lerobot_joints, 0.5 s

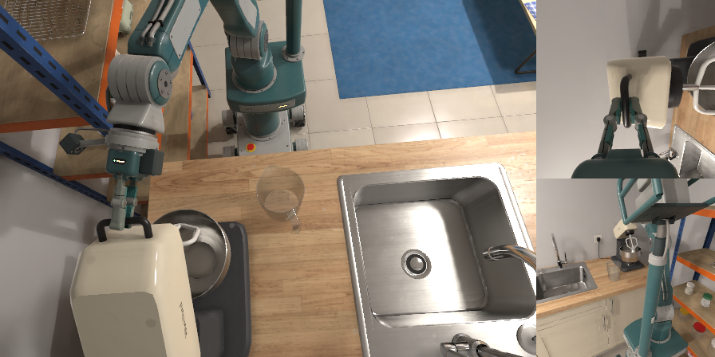R joints 15 16 68 3 25 -97, 677 -171 1356, 92 -23 -33, -33 1 -94, 11. Base. Camera 793 57 1775, -35 -4 -93, 8 99 -7
{"j1.pos": 15.0, "j2.pos": 16.1, "j3.pos": 67.9, "j4.pos": 2.6, "j5.pos": 25.0, "j6.pos": -96.6, "grip.pos": 15, "forward.pos": 0.0, "left.pos": 0.0, "turn_left.pos": 0.0}

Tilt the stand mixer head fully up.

{"j1.pos": 13.6, "j2.pos": 31.1, "j3.pos": 39.6, "j4.pos": 0.9, "j5.pos": 31.6, "j6.pos": -93.1, "grip.pos": 0, "forward.pos": 0.0, "left.pos": -0.1, "turn_left.pos": 0.0}
